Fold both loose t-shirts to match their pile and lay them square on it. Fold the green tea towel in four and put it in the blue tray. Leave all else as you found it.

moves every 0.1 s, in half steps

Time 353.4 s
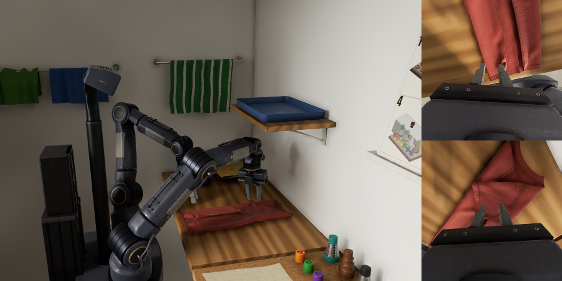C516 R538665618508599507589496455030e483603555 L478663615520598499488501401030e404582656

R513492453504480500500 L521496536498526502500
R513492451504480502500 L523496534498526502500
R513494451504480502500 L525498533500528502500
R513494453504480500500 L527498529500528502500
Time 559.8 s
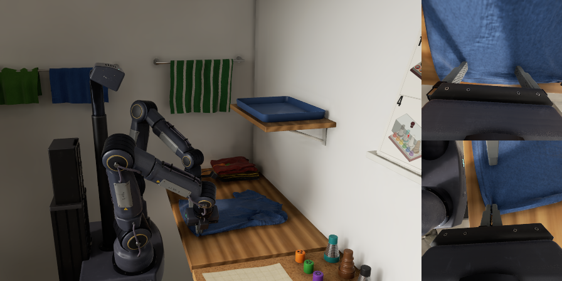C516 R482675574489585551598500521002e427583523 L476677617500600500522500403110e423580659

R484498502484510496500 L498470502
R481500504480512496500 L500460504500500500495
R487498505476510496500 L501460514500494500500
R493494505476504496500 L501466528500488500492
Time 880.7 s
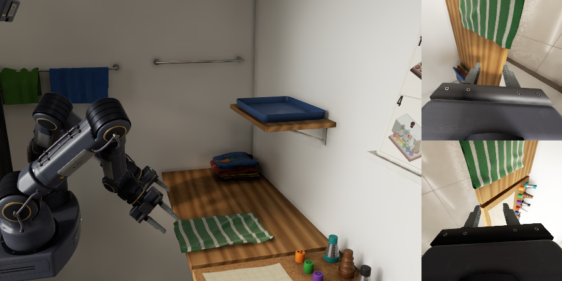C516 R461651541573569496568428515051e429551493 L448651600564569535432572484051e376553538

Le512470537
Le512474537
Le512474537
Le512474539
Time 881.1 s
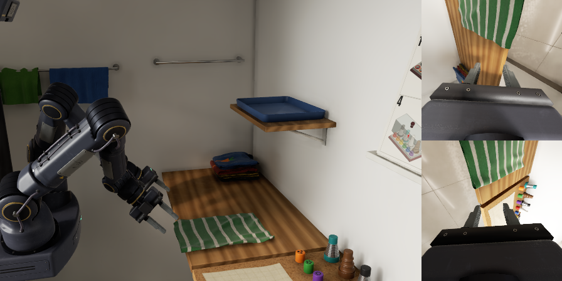C516 R461651541573569496568428515051e428551493 L448651600564569535432571484051e379547546

Le514476544
Le515474548
Le517474554
Le516476558
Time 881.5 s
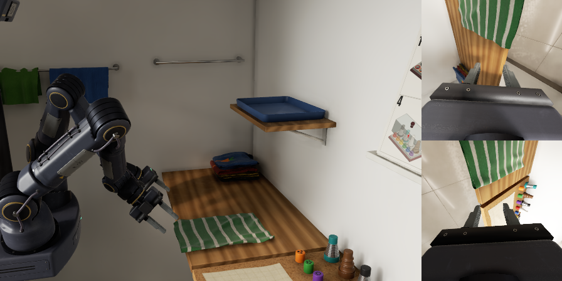C516 R461651541573569496568428515051e428551493 L448651600564569535432571484051e382542556

R498498500 Le518478566
L498500500e521478574
Le524482581
R498502502501500492500 L496502500503500492500e529494567
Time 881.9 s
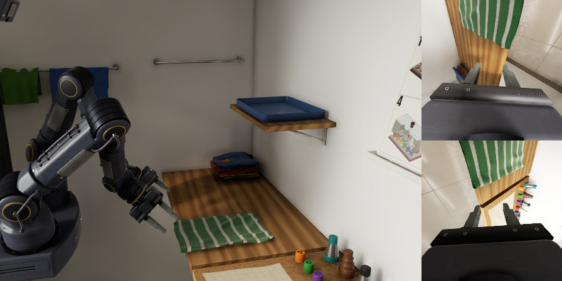C516 R461651540573569496568428515051e428551493 L448651600564569535432571484051e385537571

R495508506502500480500 L496506496506500480500
R495516510505498474500 L499514492507504475500
R495522512509494471500 L499522488505506470500
R495530514511492471500e544574541 L501530486501508470500
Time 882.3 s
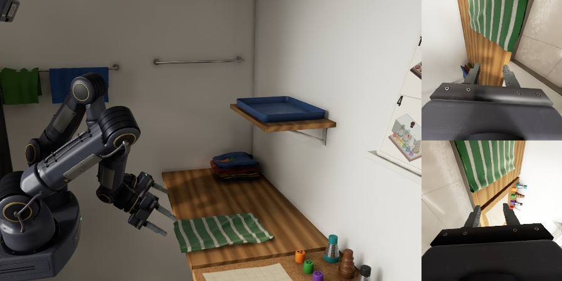C516 R460654542583555500555417513051e434560501 L448654598575555536445583489051e395544572

R494538516511492473500 L502538484501510470500
R496544516509492473500 L502546484503510470500
R496550518509492471500e522592579 L504552482503508470500
R494556518509492471500e509588595 L504554482503508470500
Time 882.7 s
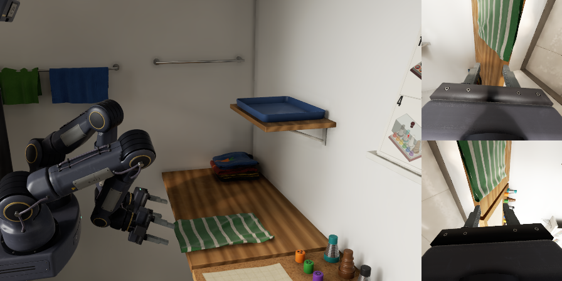C516 R460664546593536509536407509051e442579514 L449664595588536532464593493051e409567562

R494556518509492473500e492584604 L502556484503508472500
R494552516508494477500e483574595 L501552486500508476500
R495540514506494482500e479558574 L501540488502506480500e520588496
R497524508503496490500e483534545 L501524494501502488500e517550512
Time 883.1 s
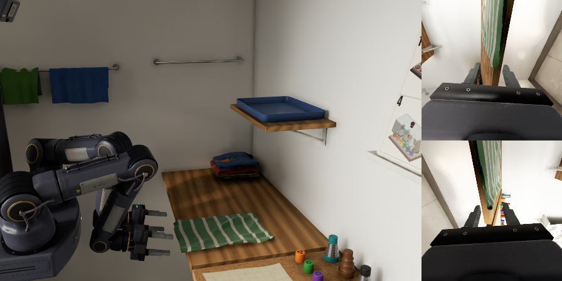C516 R459675549597519516519402504051e439595533 L450675591594519527481598496051e415591557

R498508502502500496500 Le507520509
R498500500 L498500500500502498500
hold
hold
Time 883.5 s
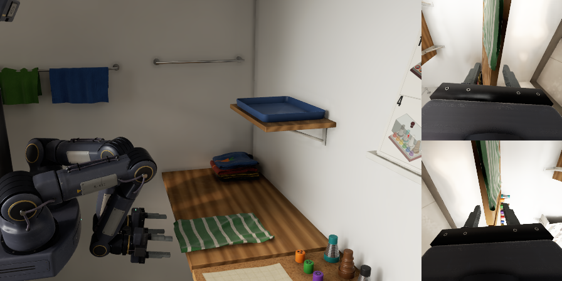C516 R459677549597517517517401503051e438597536 L450677591595517526483599496051e416594558

hold
hold
R500500498 L500498498
L500498496
hold
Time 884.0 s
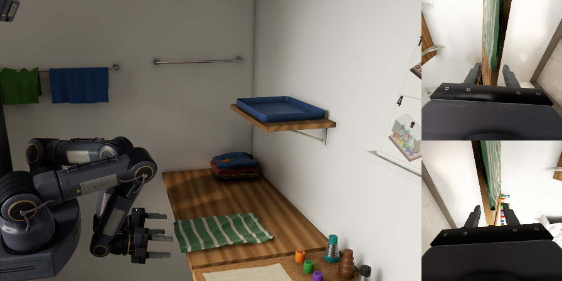C516 R459677549597517517517402503051e438597535 L450676591595517526483599496051e416594558

hold
hold
R504500500e495496508 L506500503500500500497e507498515
R512500503500500500497e490490515 L514502505e513494527
R521502506e488486521 L521504508e516496538
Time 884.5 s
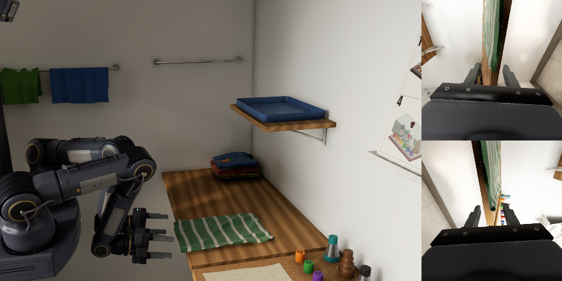C516 R460677549597517517517402503051e437596537 L451677591595517526483598496051e417593560

R528504505e485486525 L525504509e518496546
R529504507e481486526 L529504509e521496554
R529504507e481488526 L529504509500500500500e517496550
R524504504e484492522 L523504508e514498544
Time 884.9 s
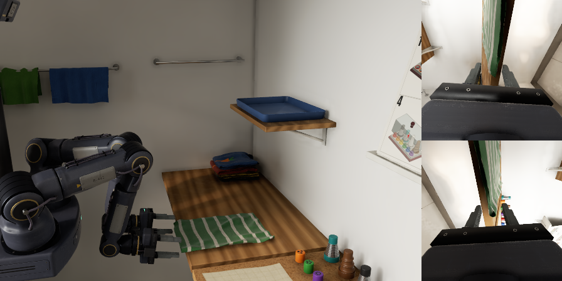C516 R467678551597517517517402503048e433593543 L457678593595517527483598496048e421592571

R516502502e488496515 L516502506e509500531
L506500503500500500497e504500517
R502498500
hold
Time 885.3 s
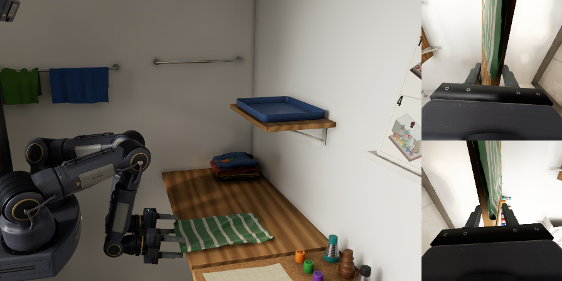C516 R470679551597517517517402503048e432593545 L460678594595517527483598496048e422592575

hold
hold
hold
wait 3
Le506500523
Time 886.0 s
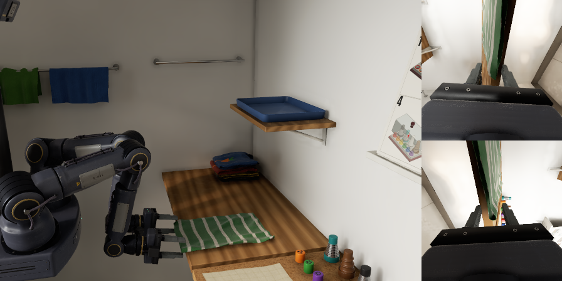C516 R470679551597517517517402503048e432593544 L460678594595517527483598496045e422592575

Le508502537
R498498500500500500492 L500498502500500500492e509502547
Re495500508 Le505502533
R496498500500500500492 L498498500500500500492
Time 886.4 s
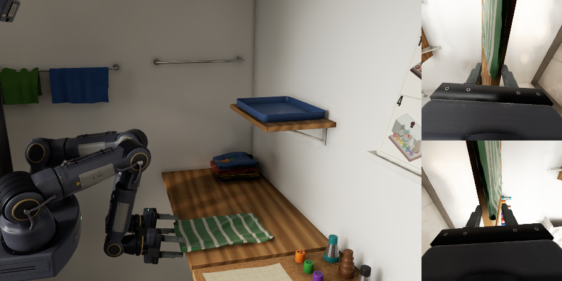C516 R470678551597517517517402503040e431592545 L460678594595518527483598496042e424592583

R496500500500500500492e491500513
Re493500509 L498498498500500500495
hold
hold
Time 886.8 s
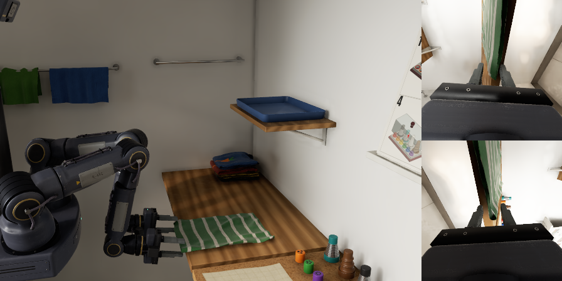C516 R470679551597518517517402503040e430592547 L460678594595518527483598496037e424592583

hold
hold
hold
R498498500500500498492 L498500500500500498492
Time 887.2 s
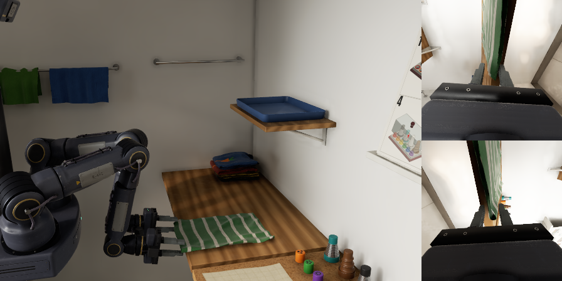C516 R470679551597518517517402503032e430592547 L460678594595518527483598496032e424592583

hold
R498498500500500500494e493498509 L496498500500500500494
Re491498511
L498498500
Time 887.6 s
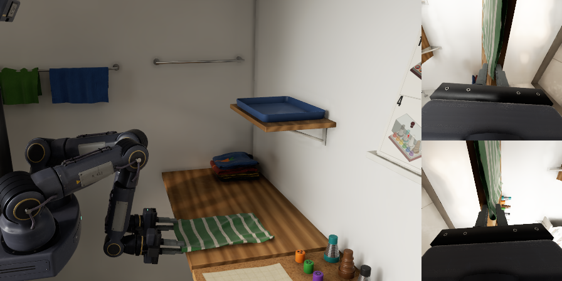C516 R470678551597517517517401503018e429592548 L460678594595517527483598496018e424593583

hold
R498498500500500500492 L500498500500500500492
Re495500506 L498498500
R498498500500500500497e491498511
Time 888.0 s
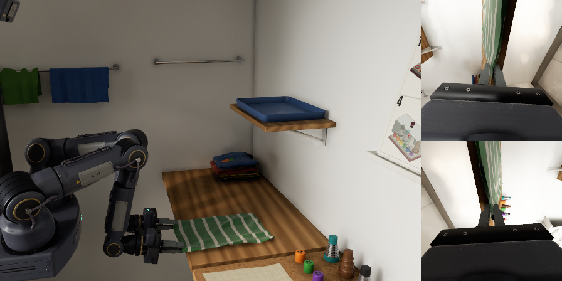C516 R470678551597517517517402503009e428592549 L460678594595517527483598496010e424593583

Re491500511
R498498498500500500505
hold
L498498500500500500503
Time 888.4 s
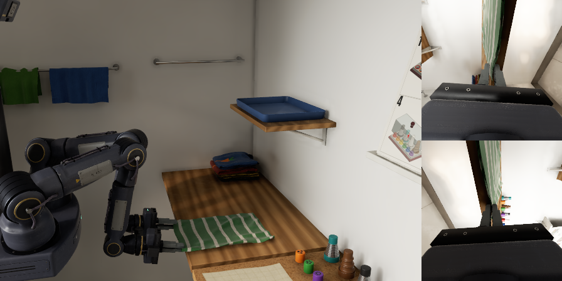C516 R470678551597517517517402503003e427592550 L460678594595517527483598496010e424593583

hold
hold
L498500500500500500496
hold
hold
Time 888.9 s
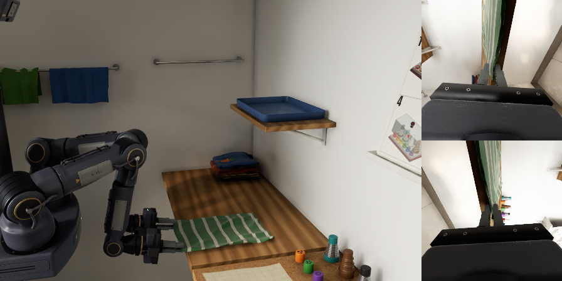C516 R470678551597517517517402503006e427592550 L460678594595518527483598496013e424593583

hold
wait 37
R498498500500500500497 L498498498500500500497
hold
L498498500
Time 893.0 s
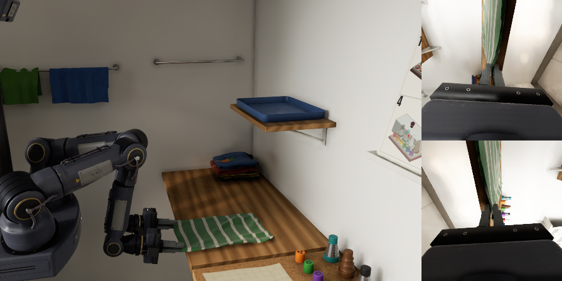C516 R469678551597517517517402503006e427592550 L460678594595518527483598496003e424592583

hold
hold
L498498500500500500497
hold
R498500500500500500497
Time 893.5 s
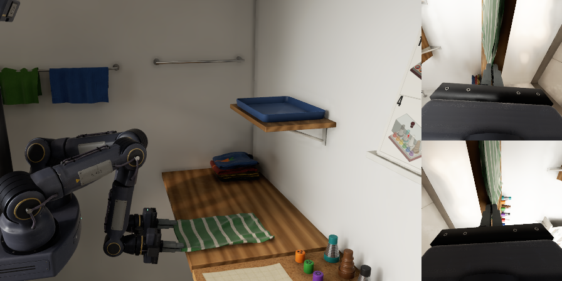C516 R469678551597517517517402503002e427592550 L460678594595518527483598496003e424592583

hold
hold
R496492498498500502500 L496492498500502502500
R492484497498500504500 L494484497498504504500
R488474497499500508500 L490474497497506508500
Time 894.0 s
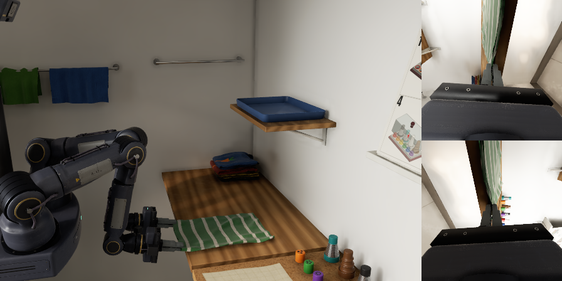C516 R469677551597519516519402504002e427589550 L459677594595520525481598495003e423590583

R486468497499500512500 L486470495495510510500
R486466497497502512500 L486466495495510512500
R484464496497502512500 L484464494495510512500
R484464496497500512500 L482464496495510512500
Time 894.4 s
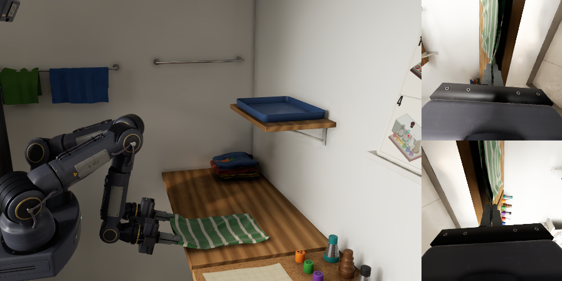C516 R467671550595527515526404506002e425577547 L457671593594527519474596494003e421578585

R482464496497500512500 L480464496495510512500
R480464494497500512500 L480464496495508510500
R480464494497500510500 L482464496495506510500e474444523
R480464496499502510500 L480464496495506510500e471442527
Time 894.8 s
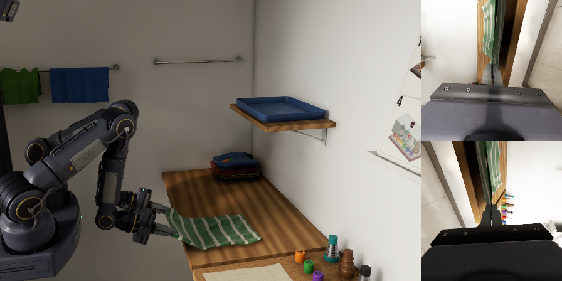C516 R462662549592536515535407508002e422564542 L453662592593536511465593492003e416565589

R480466496499502510500 L478464496495508510500
R478466496497500510500 L479466494495508510500
R477466494497500510500 L479466494495506510500
R477466494497500512500 L476466496495504510500
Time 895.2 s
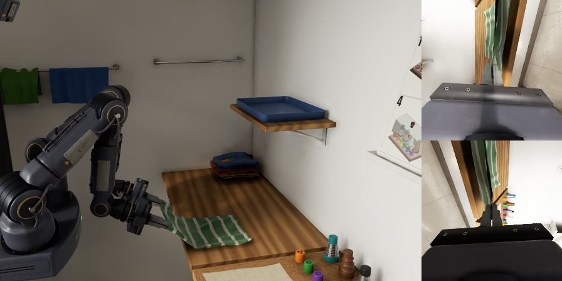C516 R458655548589543514542410510002e417553536 L449655591590543504458590490003e408553594

R479466494497500512500 L476466496495504512500
R476466496497500512500 L477466494497502512500
R475468493499502512500 L475468493497500512500
R475470493499502512500 L475470493497500512500
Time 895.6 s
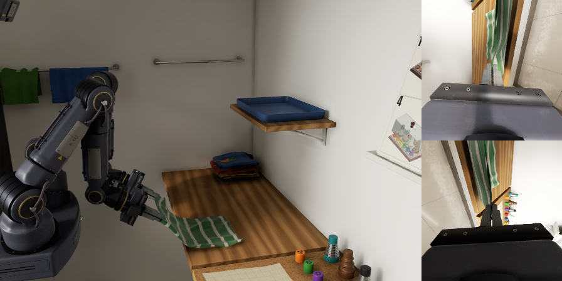C516 R453648547585551512550414511002e410541528 L444648590586550502450586489003e397541597

R476472496497500512500e459458466 L476470496497500512500
R480478496497500508500 L480478496499500510500
R486484497499500506500 L486484497499500506500
R492492497 L492492497
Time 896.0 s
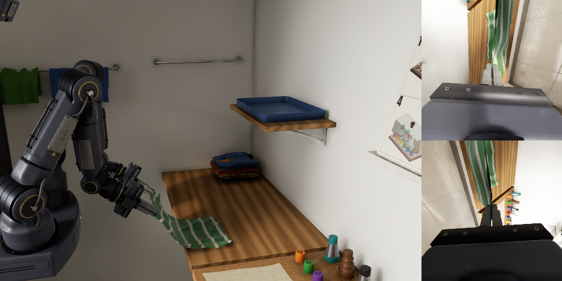C516 R449643546582557511556418512002e403534521 L440643589583556501444582487003e386533600

hold
hold
hold
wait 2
R494498497500500502500 L494496497500500502500
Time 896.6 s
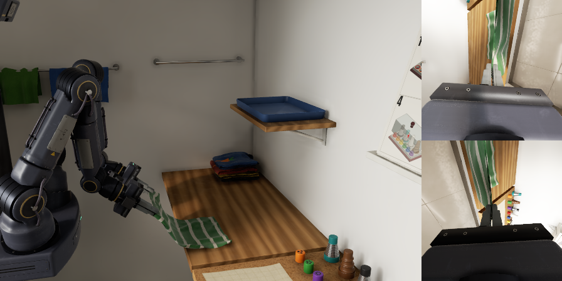C516 R449643546581557511556418512002e402534521 L439643589583556501444582487003e385533600

R490496497498500504500 L488496497500500504500
R486494497498500504500 L486496497499500506500
R486496497500500504500 L486494497
R488496497499500506500 L488494497500500504500
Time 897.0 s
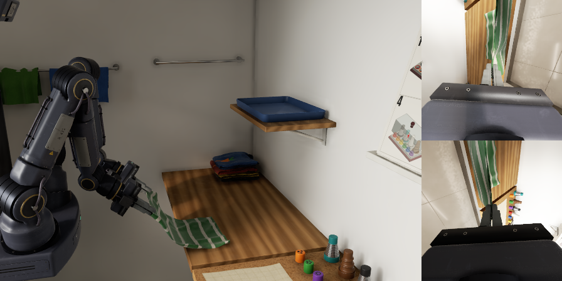C516 R446643546579560511559420513002e400532519 L437642588581559500441580487003e382531600

R488496497 L488496497498500504500
R490498497500500502500 L492498499498500504500
R496498500 L496498500500500502500
hold
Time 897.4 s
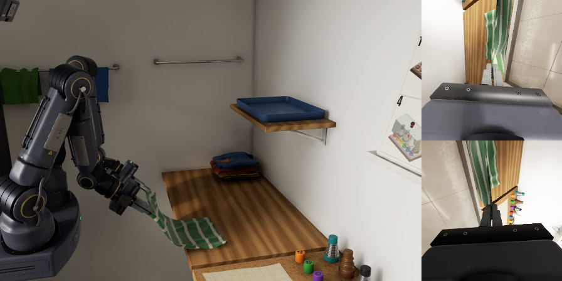C516 R445642546578561511560421513002e399531517 L436642588579561500440579486003e380530601

hold
R504498500500500504500 L504498500500500502500
R512498503499500506500 L512498503499500506500
R522498504497500508500 L521498506497500508500
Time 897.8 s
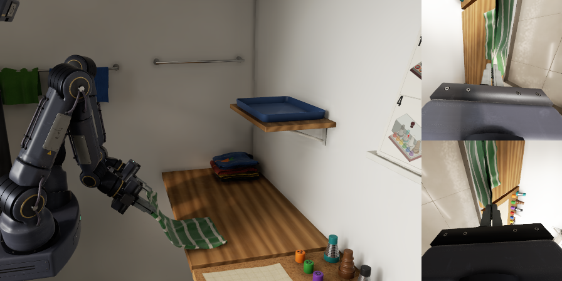C516 R447642546577563511562422514002e399531516 L437642588578562500438577486003e379529602

R528498505497500512500 L527498507497500512500
R534498505497500514500 L531498507497500514500
R534498505497500514500 L532498505497500514500
R533498507497500514500 L533498507499500514500
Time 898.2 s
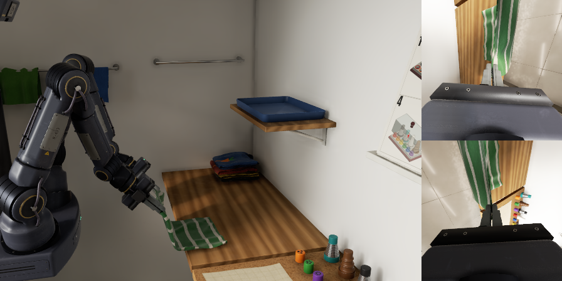C516 R455642548570571509570430516002e399530512 L445642590571570498430570484003e376528604

R533500507499500512500 L533498507499500512500
R534500505499500512500 L533500507497500512500
R534502505497500514500e501504512 L535502508497500514500
R533502507497500514500 L533502507497500514500
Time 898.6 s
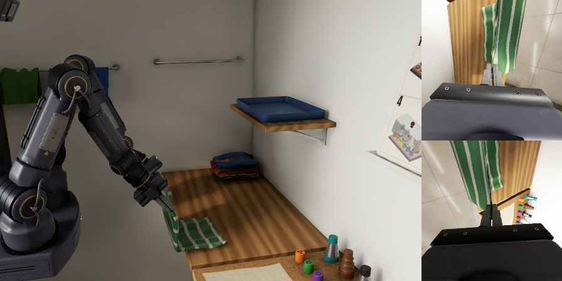C516 R463642549562578507576437517002e399530512 L453642592564577496424562483003e377529603

R531502509497500512500 L531502507497500512500
R531504507497500512500 L531506507497500512500
R529508507497500514500 L529508507499500514500
R528514505496500516500 L528512505499500514500
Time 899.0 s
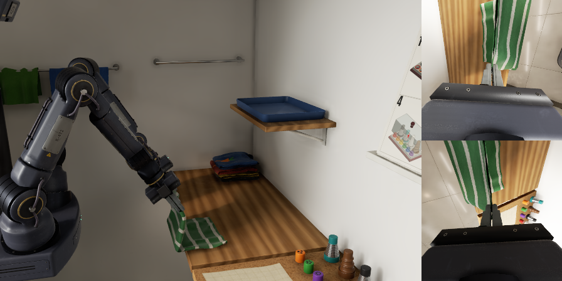C516 R470644551554584505582446518002e404533513 L460644594556583495418554482003e382531601

R524518502497500514500 L526518505497500514500
R524522504499500514500 L523524506496500516500
R523526506499498514500 L523526506497500514500
R524528504496498516500 L524528504497498514500
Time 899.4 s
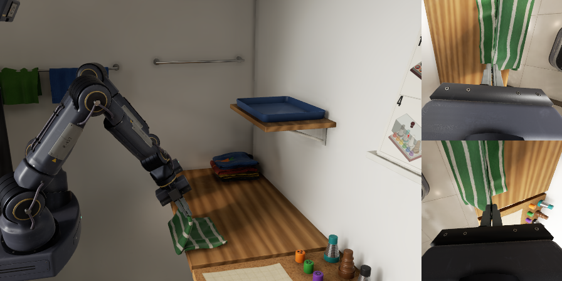C516 R476650552545589504587455520002e413538511 L466649595547588493413545480003e389535599

R524528504496500516500 L524528504497500514500
R524528504497500514500 L524526504498500516500e540532482
R523526506497500514500 L524526504500500516500e539532474
R524524504499500514500 L524524504501498514500e539534474
